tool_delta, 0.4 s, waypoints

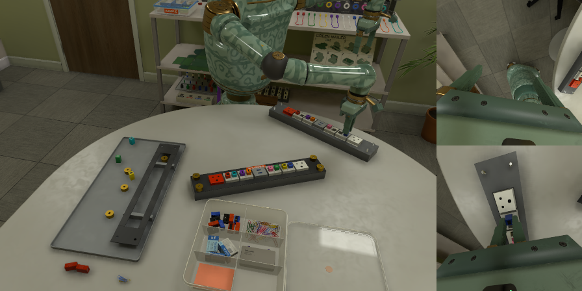R 481 693 1016, 0 100 0, -70 0 -72, 14. L 623 529 1400, 0 100 0, -72 0 -69, 110. Base. Camera 763, 1 61 80, 100 -1 0

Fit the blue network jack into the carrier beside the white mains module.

R500501517500500500493 L500500500 B500500500
